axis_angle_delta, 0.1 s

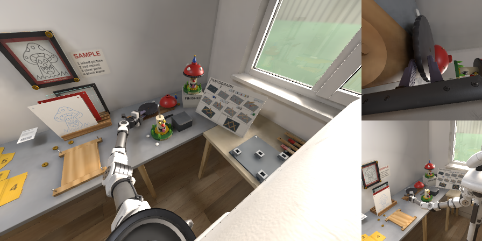R 1033 -180 801, 61 -75 -25, 15 -20 97, 25. Base. Head -31 43. Camera 241 -43 1416, 63 -38 -68, -52 -85 0

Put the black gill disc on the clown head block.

position: 0.0 0.0 0.0; rotation: 0.75 -0.66 -0.10 0.1; gripper: 0.0
base: 0.0 0.0 0.0
head: 0.1 0.0
